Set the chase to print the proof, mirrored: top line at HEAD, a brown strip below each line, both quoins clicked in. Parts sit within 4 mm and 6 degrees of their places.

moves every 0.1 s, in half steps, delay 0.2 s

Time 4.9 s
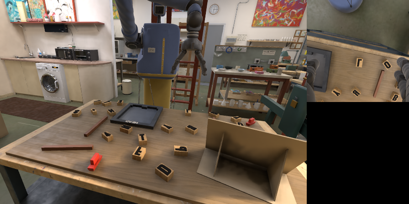C521 R555536460500600500600500491152t500408677i515590678m485590678e454422496

R502498502
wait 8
Rt500501500i500499500m500499500
R502496502t500509500i500491500m500491500
R502492502t500512500i500488500m500488500
Rt500511499i500489499m500489499
Rt500508499i500490499m500490499
Rt500506500i500489500m500489500
Rt500506500i500488500m500488500
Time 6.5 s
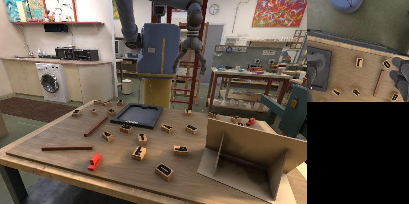C521 R554535460500600500600500491133t500421677i515577678m485577678e454422496

Rt500506500i500488500m500488500
R504498502t500507500i500488500m500488500
R506498505t500508500i500488500m500488500
R506496505t500509500i500488500m500488500
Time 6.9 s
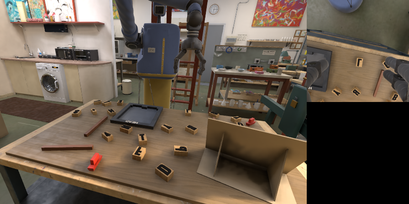C521 R554535460500600500600500491110t500429677i515562678m485562678e454422496

Rt500509500i500488497m500488497
Rt500509500i500488492m500488492
Rt500510500i500487486m500487486
Rt500510500i500488486m500488486
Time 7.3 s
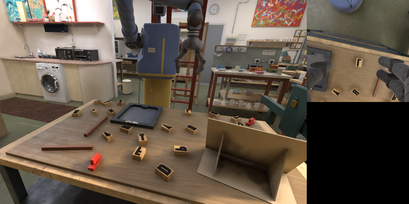C521 R555535460500600500600500491085t500440677i515547676m485547676e454421496

Rt500511495i500489490m500489490
Rt500512489i500490495m500490495
R504500502t500512485i500491499m500491499e502500496
Rt500512487i500489500m500489500e503498492
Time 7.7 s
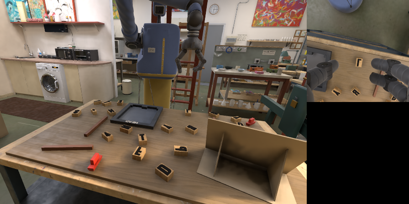C521 R555535460500600500600500491055t500453674i515531661m485531661e454421496

Rt500509492i500495500m500495500e503496490
R502500502t500507497i500495500m500495500e503494488
Rt500505500e503490486
Rt500505500e503488486
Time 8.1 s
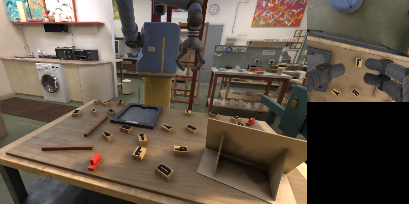C521 R555535460500600500600500491031t500468659i515521660m485521660e455420495

Rt500508500e503490486
Re503490486
Rt500506500e503490486
Rt500501499i500498499m500498499e503490486
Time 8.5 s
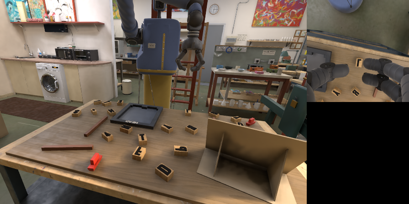C521 R555535460500600500600500491021t500476659i515519660m485519660e455416492

Rt500503498i500496498m500496498e503490486
Rt500501500i500501500m500501500e503488486
R502498504i500502501m500502501e503490488
Ri500502501m500502501e503494490
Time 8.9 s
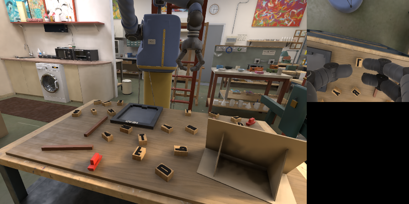C521 R555535460500600500600500490015t500480658i515516659m485516659e456413489

hold
R502496502e502498496
hold
hold
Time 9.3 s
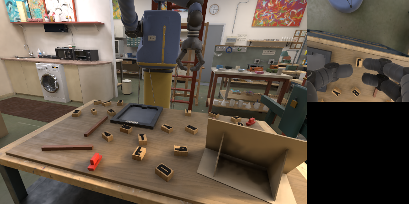C521 R555536460500600500600500491016t500480659i515518660m485518660e456411488

hold
hold
B501501501
B506506508
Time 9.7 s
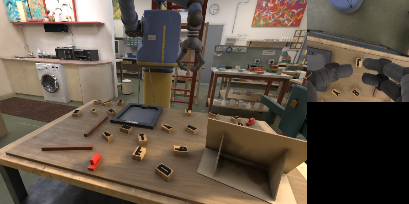C521 R555535460500600500600500491016t500480659i515518660m485518660e456411488

B514515520
B523524532
B531532542
B536538550
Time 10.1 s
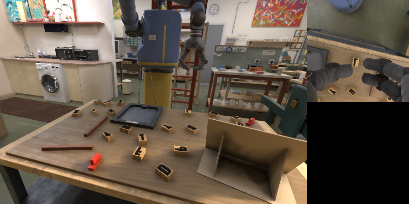C521 R565535458501600500600499495016t500480659i515518660m485518660e470411479

B538541554
B538541554
B536539552
B532534546
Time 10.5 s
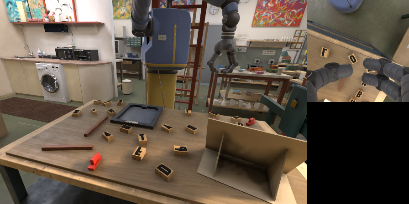C521 R608536450500600500599500510016t500480659i515518660m485518660e511411456

B525527536
R498496504 B517518523
B508508511
hold
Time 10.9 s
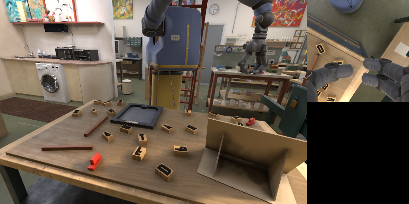C521 R643536450499600500597501523016t500480659i515518660m485518660e540410445

hold
hold
hold
hold
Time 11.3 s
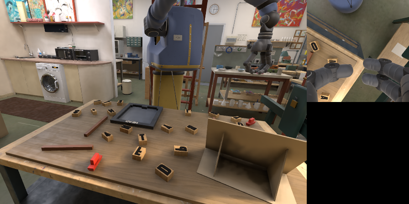C521 R644535451500600500597500524016t500480659i515518660m485518660e542410444

hold
hold
hold
R490506497500502500500
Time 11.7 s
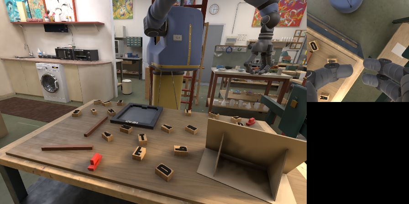C521 R645535450500600500597500524016t500480659i515518660m485518660e542411444

R479518488500506500500
R457536471500510500500
R438552457500514500500
R427558452500518500500e441538468
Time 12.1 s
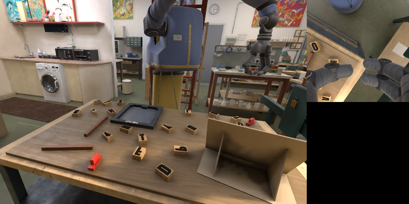C521 R641538448500600500598500521016t500480659i515518660m485518660e537414441

R425558452500518500500e439534471
R427552452498518500500
R426550454498518500500
R426548454500518500500
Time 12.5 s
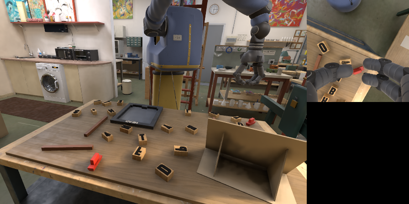C521 R625551436500600500600500508016t500480659i515518660m485518660e523422435

R427552452500518502500e440538480
R427566452500518502500e448542482
R427578452498518500500e446552482
R427578452498518500500
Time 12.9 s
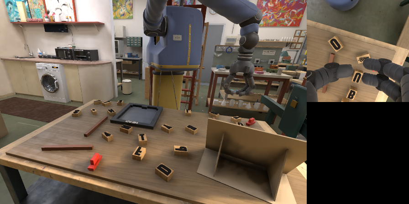C521 R608563425500600500600500494016t500480659i515518660m485518660e509430430

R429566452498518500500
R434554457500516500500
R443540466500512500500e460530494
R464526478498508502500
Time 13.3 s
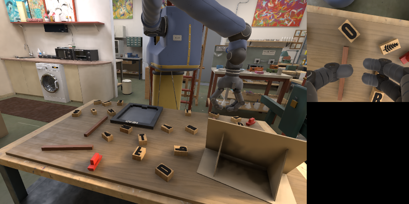C521 R592580414500600500598500480016t500480659i515518660m485518660e496441427

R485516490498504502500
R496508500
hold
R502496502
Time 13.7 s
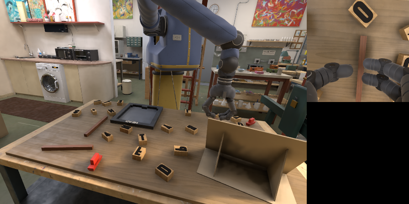C521 R585586410500600500597500475016t500480659i515518660m485518660e493444427

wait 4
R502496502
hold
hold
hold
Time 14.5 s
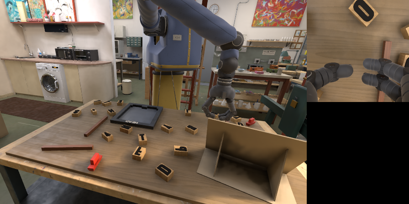C521 R585586409500600500597500475016t500480659i515518660m485518660e493444427

R502496500500492500500
R504494498500480500500
R508494497500462500500
R511496495500444500500e524484503
R511494491500436500500e526476505
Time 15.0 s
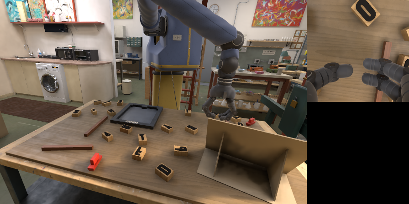C521 R585585409500600500599500486016t500480659i515518660m485518660e494442427

R511492491500434500500e528478505
R509494491500432500500e510496501
R511496493500432500500e506514497
R509496493500432500500e506506499
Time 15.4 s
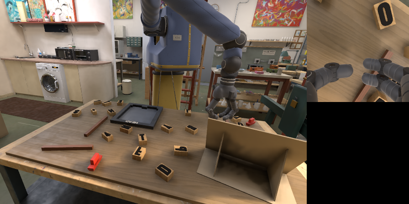C521 R587585407500600500594500534016t500480659i515518660m485518660e499438428

R513496491498432500500e508516497
R513496491498432500500e506510499
R511496493500432500500e508514497
R511496493500434500500e506516497
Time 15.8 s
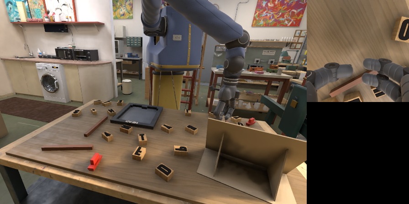C521 R590585404500600500564500577016t500480659i515518660m485518660e501439428

R509498491500434500500
R511498491500432500500e512506499
R511496491498432500500e510514497
R511498493498432500500
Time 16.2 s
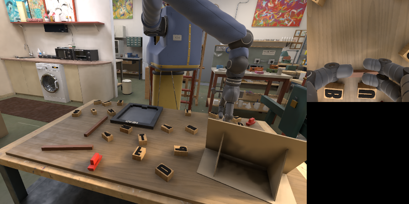C521 R592584402500600500518500598016t500480659i515518660m485518660e503440427

R511498491500432500500e516506500
R511498493500432500500e508512499
R511500493500432500500e512510499
R511498491500432500500e508518497
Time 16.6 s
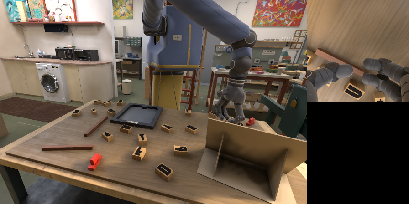C521 R594585400500600500466500594016t500480659i515518660m485518660e505441427

R511498491498432500500e512514497
R509500493498434500500e516498502
R511498493500434500500e512510499
R511500493500440500500e508512499
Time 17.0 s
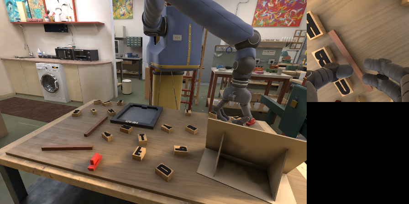C521 R596585397500600500423500564016t500480659i515518660m485518660e507441427

R509500493500450500500e514500501
R506500499500466500500
R504498500500482500500
R502498500
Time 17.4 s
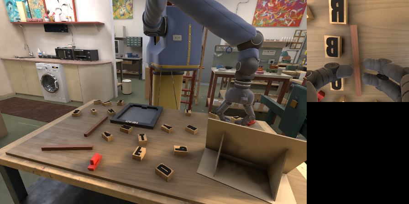C521 R598585395500600500404500527016t500480659i515518660m485518660e510441428

hold
hold
R502498502498500500500
R502500502
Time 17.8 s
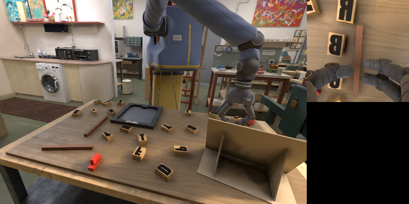C521 R598586395500600500403500523016t500480659i515518660m485518660e510441428

R500506500e500520496
R500516500e497532494
R500520500e499544492
R500520500e495540493
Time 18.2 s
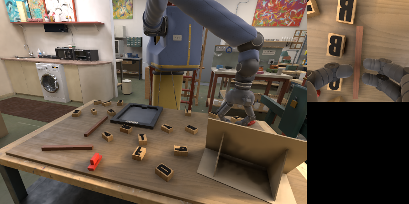C521 R598588395500600500403500522016t500480659i515518660m485518660e510444427

R500516502e500528496
R502512504t500505500i500496500m500496500e502518498
R504504502i500495500m500495500e506512499
R502502502t500505500i500495500m500495500
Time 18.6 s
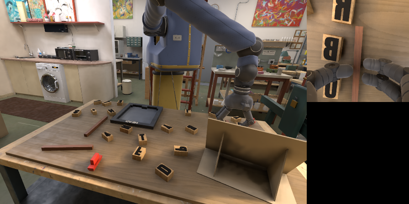C521 R597592394500600500403500522015t500481659i515518660m485518660e509449426

R502498502t500504500i500495500m500495500
Rt500503500i500495500m500495500
Rt500500499i500499499m500499499
Rt500503496i500497497m500497497
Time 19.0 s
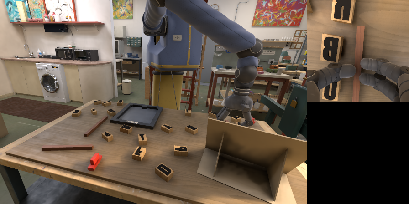C521 R598592394500600500403500522006t500485660i515513661m485513661e509449426

Rt500506495i500495496m500495496
hold
R502496502t500508496
hold
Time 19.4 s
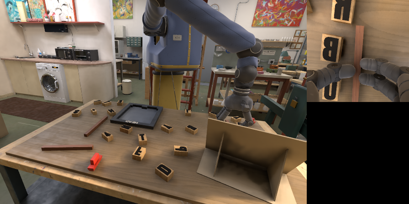C521 R598592394500600500403500522007t500484659i515513660m485513660e509449426

hold
R502496502
R502492502
R500484504
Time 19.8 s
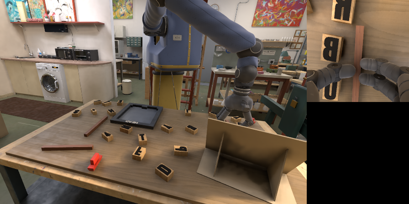C521 R598592394500600500403500522006t500484659i515513660m485513660e509449426

R489476505500504500500
R461472512500516500500
R427470521500528500500
R399470526500540500500
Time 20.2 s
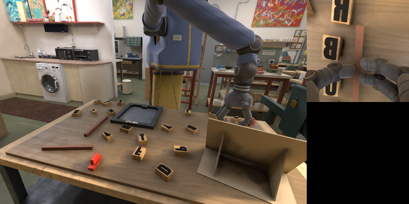C521 R594588395500600499404500528006t500484659i515513660m485513660e504447426

R384472528502546500500
R380476530502548500500e380494514
R380482532502548502500e385496518
R380490532502548502500e381504524
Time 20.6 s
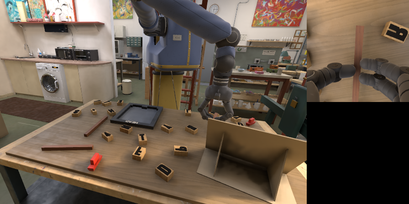C521 R569583401501600499418501558006t500484659i515513660m485513660e477444428

R380496530502546502500e384510528
R378498529502546502500e386510534
R380496530502548500500e383510542
R380498532502548500500e382516548
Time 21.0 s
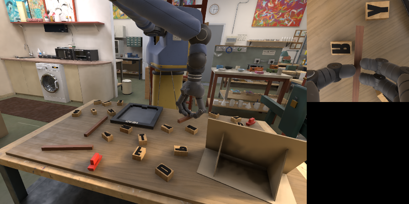C521 R542582407500600499444501583006t500484659i515513660m485513660e450444435

R380500532500548502500e388516553
R382500530500548502500e393514557
R380500530502546502500e395516563
R380500530502546502500e396518570
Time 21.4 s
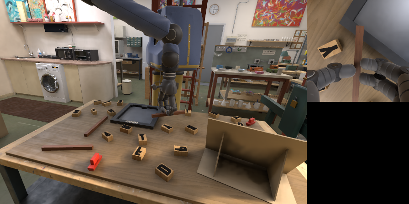C521 R515582414501600499478501598006t500484659i515513660m485513660e424447448

R384500530500546502500e395526577
R395502527500542502500e401546578
R411502523502536500500
R442502516502524502500
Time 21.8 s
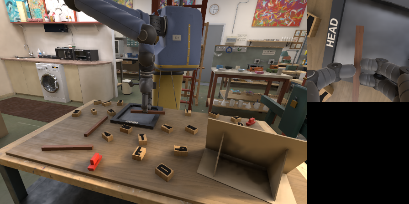C521 R490583420501600499513501599006t500484659i515513660m485513660e401453465

R473502509500512502500
R492500503
hold
hold
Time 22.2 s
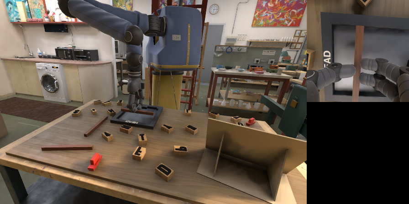C521 R481584422501600500525500597006t500484659i515513660m485513660e394456472

R502496504
R502498504500500502500
R499506506501500506500
R499514506501500510500
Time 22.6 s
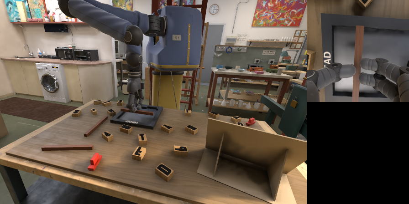C521 R480584422500600500525500597006t500484659i515513660m485513660e395456472

R502516504501500510500
R504512502
R506506503
R508502503
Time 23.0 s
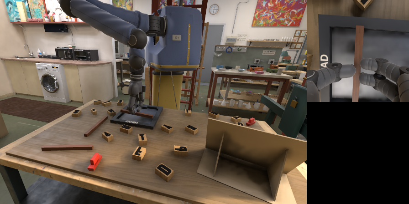C521 R480587422494600501525501597006t500484659i515513660m485513660e399456467

R506502503498500496500
R502506502497500492500t500508494i500495498m500495498
R500508502497500492500
R500510502499500494500
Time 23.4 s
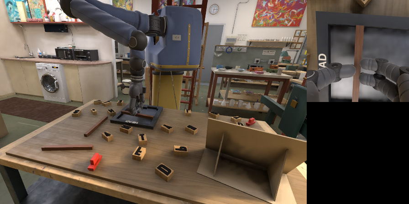C521 R481589422497600500525501597006t500484659i515513660m485513660e397458468

R502508502
R502506502
hold
hold
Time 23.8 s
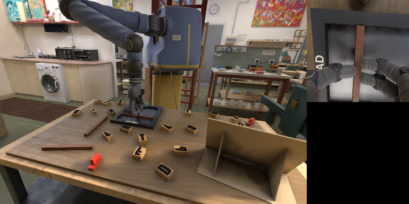C521 R481591422500600500525501597007t500485658i515514661m485514661e396459470

hold
Rt500504498i500496498m500496498
Rt500500501i500499500m500499500
Rt500498500i500502500m500502500
Rt500497500i500503500m500503500
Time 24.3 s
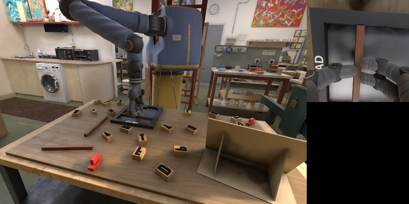C521 R481592422500600500525501597007t500485658i515514661m485514661e396459470

hold
Ri500502500m500502500
Ri500501499
Rm500500499
Rm500500499
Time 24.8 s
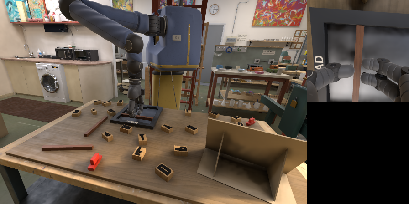C521 R481592422500600499525501597013t500482658i515517660m485517660e396459470

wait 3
R516484502500504500500
R538474502500508500500
R574472504500514500500e543484458
R604478503500520500500t500496501i500504500m500505500e569484437
R621484501500524500500t500487502i500513500m500513500e584492428
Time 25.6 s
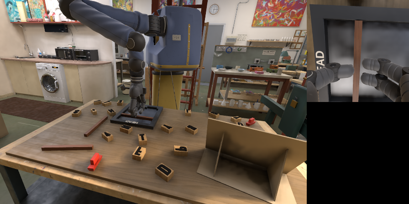C521 R486588422500600499529501596013t500482658i515517660m485517660e401457465

R624490503500526500500t500483501i500516500m500516500e590500429
R622490503500526500500i500513500e591500433
R620492505500524498500m500507500e595504440
R622492505500524498500e596504444
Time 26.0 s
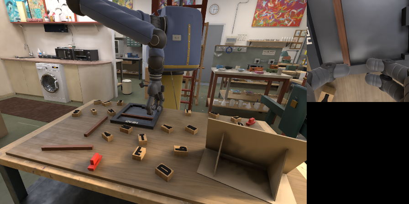C521 R513586422499600500546501589039t500468660i515530660m485530660e422455448

R622492505500524498500e600508448
R622494503500526500500e606510451
R622496503500526500500e603512457
R622494503498524498500t500501499e602512464
